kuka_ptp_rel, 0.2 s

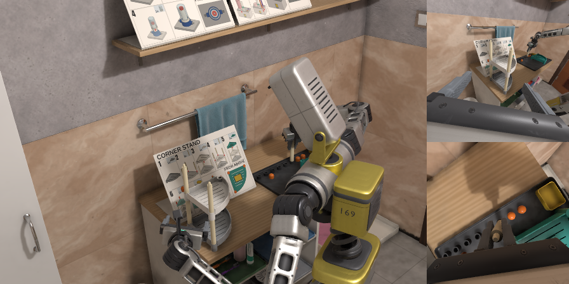R joints 64 86 -80 83 -104 59 44, 415 -602 93, 26 -23 -94, -66 -75 0, 17. L joints -19 50 44 116 -55 76 -64, 356 320 293, 48 -84 -24, -88 -45 -17, 110. Torso joints 410. Base. Camera -363 1192 1171, 50 -73 -47, -84 -54 -6

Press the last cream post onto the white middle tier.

R: PTP_REL {A1 0.41, A2 0.29, A3 0.42, A4 0.33, A5 0.07, A6 0.81, A7 -0.18}
R: GRIP(0.0)
